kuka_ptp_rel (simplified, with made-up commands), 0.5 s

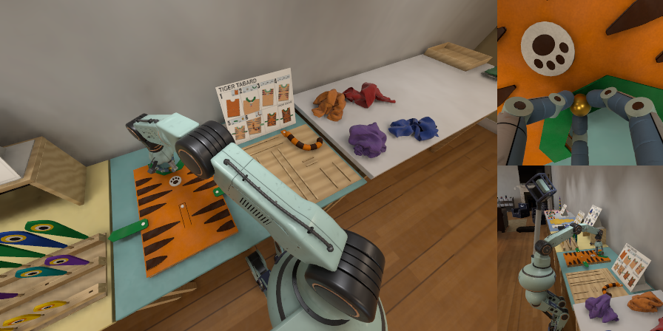R joints -25 58 47 -5 65 -2, 589 293 47, 0 1 -100, 88 48 1, 17, tips 0 -16 145, 15 8 145, -15 8 145. Torso joints 215. Base. Head -28 55. Camera 39 175 692, 50 -27 -82, -47 -88 0

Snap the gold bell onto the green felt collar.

PTP_REL {A1 0.05, A2 -0.14, A3 0.24, A4 0.04, A5 -0.13, A6 -0.06}
GRIP(25.6)
SET_thumb({thumb_x 0.0, thumb_y -28.0, thumb_z 14.2})
SET_index({index_x 32.0, index_y 19.1, index_z 22.3})
SET_middle({middle_x -32.0, middle_y 18.8, middle_z 21.7})
